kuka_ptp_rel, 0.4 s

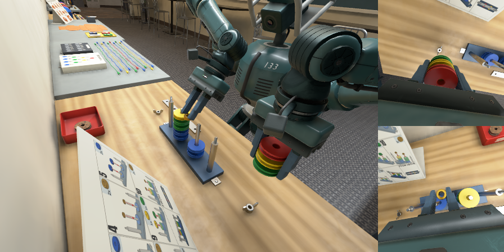R joints 136 -2 -113 92 -79 67 90, 472 79 173, 57 0 -82, 0 -100 0, 25. L joints 143 54 -128 96 -61 95 34, 436 320 185, -1 1 -100, 0 -100 -1, 56. Torso joints 256. Base. Camera 717 428 445, -46 -65 -60, -84 54 7

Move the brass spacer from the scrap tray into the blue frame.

R: PTP_REL {A1 0.74, A2 -2.95, A3 1.78, A4 -0.93, A5 1.05, A6 1.33, A7 2.01}
R: GRIP(0.3)
L: GRIP(45.8)
